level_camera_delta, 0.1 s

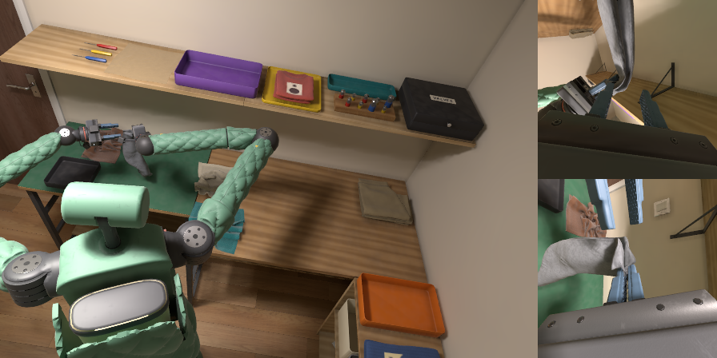R -460 1140 1271, -47 38 80, -16 -92 35, 5. L -541 1139 1262, 89 10 44, -37 -39 84, 44. Base. Camera 1547, 11 73 68, 99 -15 0

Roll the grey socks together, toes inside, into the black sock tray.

R500501500508502502498 L496502501483498491500
